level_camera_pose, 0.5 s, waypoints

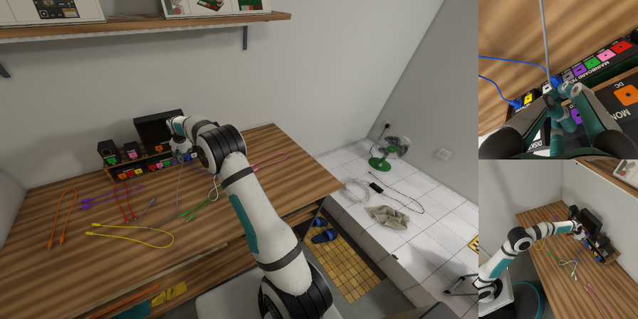R -300 655 744, -17 93 32, -45 -37 81, 28, tips 0 28 100, 9 0 147, 14 13 151, -14 12 151, -9 -1 147. Base. Camera 783, 0 68 73, 100 0 0
R425664436483593532455463581028t500500500i500500500m500500500r500500500l500500500 B500500500

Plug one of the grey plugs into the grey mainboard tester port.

R424665438483593533456463582013i486506490m486493494r513491493l514506491
